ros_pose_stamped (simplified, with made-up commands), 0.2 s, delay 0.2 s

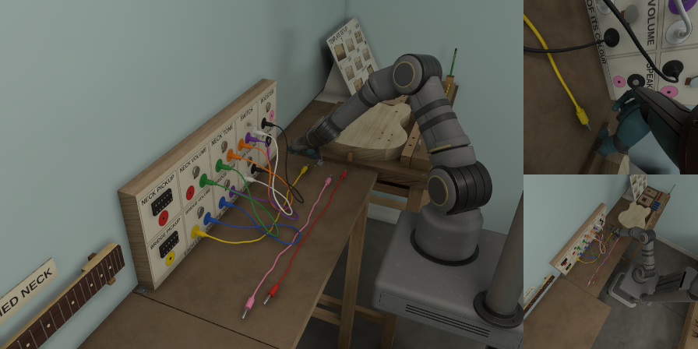R 518 -298 57, -3 -56 -83, 100 -4 0, 24, tips 14 15 91, 13 64 91, 5 37 62. Base. Camera 75 902 797, 38 -76 -53, -90 -43 -2
pose: {position: {x: 0.5178, y: -0.2979, z: 0.0569}, orientation: {x: 0.690, y: 0.661, z: -0.214, w: 0.204}}
gripper: {position: 0.0235}
thumb: {thumb_x: 0.0137, thumb_y: 0.0145, thumb_z: 0.0909}
index: {index_x: 0.0134, index_y: 0.0645, index_z: 0.0912}
middle: {middle_x: 0.0054, middle_y: 0.0368, middle_z: 0.0623}
base: {forward: 0.0000, left: 0.0000, turn_left: 0.000}

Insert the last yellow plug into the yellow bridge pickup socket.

pose: {position: {x: 0.5190, y: -0.2987, z: 0.0483}, orientation: {x: 0.682, y: 0.667, z: -0.217, w: 0.209}}
gripper: {position: 0.0238}
thumb: {thumb_x: 0.0137, thumb_y: 0.0146, thumb_z: 0.0909}
index: {index_x: 0.0131, index_y: 0.0642, index_z: 0.0912}
middle: {middle_x: 0.0054, middle_y: 0.0371, middle_z: 0.0617}
base: {forward: 0.0001, left: 0.0000, turn_left: 0.000}
